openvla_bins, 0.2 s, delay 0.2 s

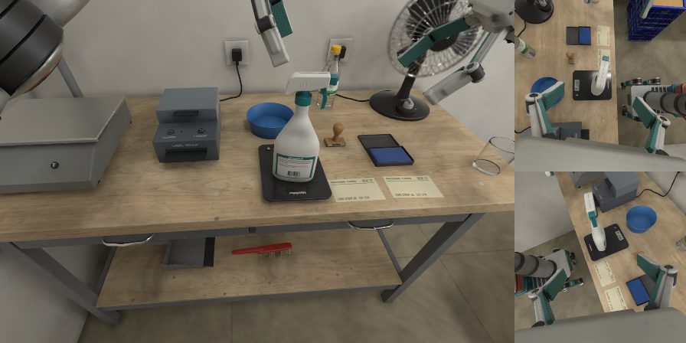R 280 -166 447, -61 51 61, 14 -69 71, 144. L 49 -221 441, 43 69 58, -14 69 -71, 141. Camera 476, 0 -72 -69

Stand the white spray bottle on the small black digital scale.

128 128 128 128 128 128 255 127 127 127 128 128 128 255
